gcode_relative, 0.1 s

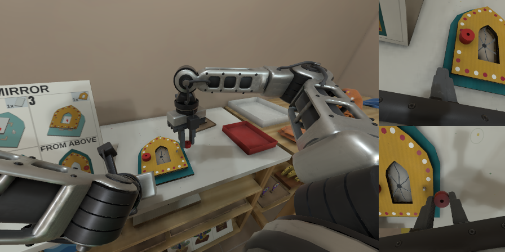R 390 -250 67, 0 0 -100, -7 -100 0, 27. L 371 -62 23, 64 -21 -74, -31 -95 0, 0. Base. Head -37 32. Camera 112 -53 343, 68 -51 -53, -60 -80 0

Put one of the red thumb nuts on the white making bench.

T1 G91 G1 X-4.8 Y-8.3 Z-0.4 A0.0 B-0.1 C-10.5 S0.1
